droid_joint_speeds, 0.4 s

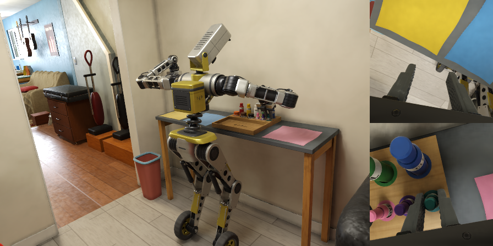R joints 59 56 -72 121 49 -80 65, 449 -214 56, 42 -1 -91, -1 -100 0, 21. L joints 99 102 -71 116 -79 115 -150, 259 466 252, 0 0 -100, 25 -97 0, 50. Torso joints 381. Base. Camera -1152 -1114 598, 65 70 -29, 71 -70 -9

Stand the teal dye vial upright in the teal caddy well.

[-0.03, -0.01, -0.02, -0.02, -0.03, 0.03, 0.00, 0.83, 0.00, 0.00, 0.00, 0.00, 0.00, 0.00, 0.00, 0.55, 0.000, 0.000, 0.000, 0.000]
